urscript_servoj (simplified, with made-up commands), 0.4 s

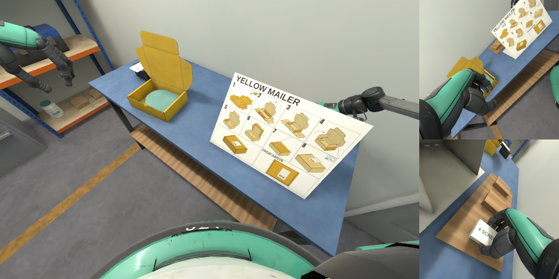R joints 73 66 -98 55 142 -50 -87, 504 -493 47, 4 -3 -100, 66 75 0, 45, tips 16 15 124, 21 75 125, 4 75 125, -12 74 121, -27 72 109. L joints 58 80 -32 106 109 -81 -30, 432 320 355, 0 0 -100, -57 82 0, 26, tips 15 -26 124, 21 -67 125, 4 -68 125, -13 -68 121, -27 -70 109. Torso joints 318. Base. Head -5 52. Camera 99 -7 563, 57 -5 -82, -8 -100 0
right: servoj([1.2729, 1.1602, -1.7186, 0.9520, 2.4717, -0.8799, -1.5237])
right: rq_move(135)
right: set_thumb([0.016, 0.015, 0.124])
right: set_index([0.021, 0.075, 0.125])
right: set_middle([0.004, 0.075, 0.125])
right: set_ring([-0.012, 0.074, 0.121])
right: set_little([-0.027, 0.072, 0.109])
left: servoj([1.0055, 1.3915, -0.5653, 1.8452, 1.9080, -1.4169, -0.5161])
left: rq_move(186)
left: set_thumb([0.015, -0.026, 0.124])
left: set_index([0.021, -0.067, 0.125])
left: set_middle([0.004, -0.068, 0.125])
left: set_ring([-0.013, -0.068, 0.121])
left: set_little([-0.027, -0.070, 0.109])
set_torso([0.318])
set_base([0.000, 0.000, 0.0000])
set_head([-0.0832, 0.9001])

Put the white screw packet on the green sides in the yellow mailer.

right: servoj([1.4674, 1.2978, -1.6699, 1.1382, 2.2620, -1.0133, -1.3035])
right: rq_move(175)
right: set_thumb([0.015, 0.025, 0.123])
right: set_index([0.021, 0.069, 0.124])
right: set_middle([0.004, 0.071, 0.124])
right: set_ring([-0.012, 0.072, 0.121])
left: set_thumb([0.015, -0.027, 0.124])
left: set_ring([-0.013, -0.068, 0.122])
